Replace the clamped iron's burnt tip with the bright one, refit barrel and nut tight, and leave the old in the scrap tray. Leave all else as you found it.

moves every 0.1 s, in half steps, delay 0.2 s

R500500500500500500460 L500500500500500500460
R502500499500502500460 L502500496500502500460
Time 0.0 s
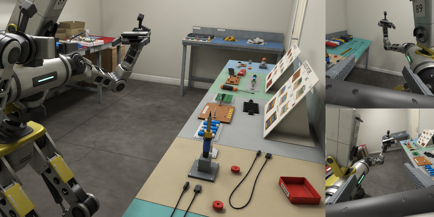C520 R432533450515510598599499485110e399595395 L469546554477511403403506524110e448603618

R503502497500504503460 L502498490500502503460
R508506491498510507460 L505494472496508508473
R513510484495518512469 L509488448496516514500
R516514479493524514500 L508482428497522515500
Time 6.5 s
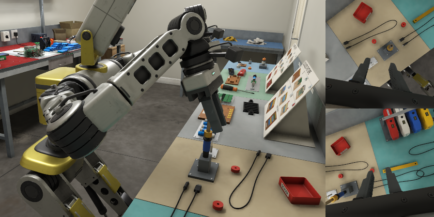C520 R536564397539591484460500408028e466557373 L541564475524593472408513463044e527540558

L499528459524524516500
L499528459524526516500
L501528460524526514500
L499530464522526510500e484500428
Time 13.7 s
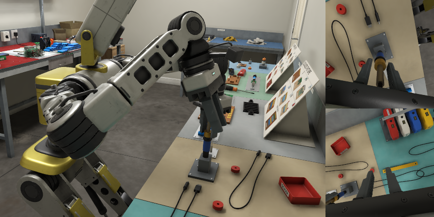C520 R536564397539591484460501408028e466557373 L541597459500600500447500585035e530554529

L500500500500612500500
L500500500500612500500
L500500500500612500500
L500500500500608500500
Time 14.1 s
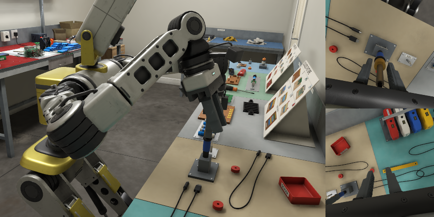C520 R536564397539591484460501408028e466557373 L541597459500600500526500597035e530556529

L500500500502594499500
L500500500502572499465
L500500500500532500500
L500500500500488500500
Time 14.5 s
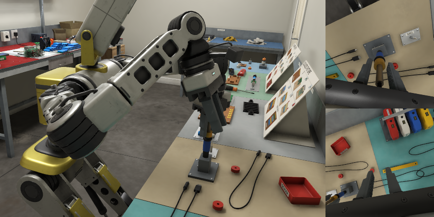C520 R536564397539591484460501408028e466557373 L541596459500600500584500555034e531557529

L500500500500440500500
L500500500500406500500
L500500500500390500500
L500500500500388500500
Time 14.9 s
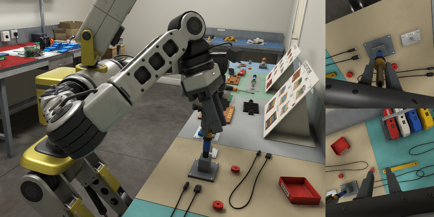C520 R536564397539591484460501408028e466557373 L541596459500600500571500570024e531557528

L500500500500386500500e497484503
L500500500500386500500
L500500500500386500500
L500500500500386500500
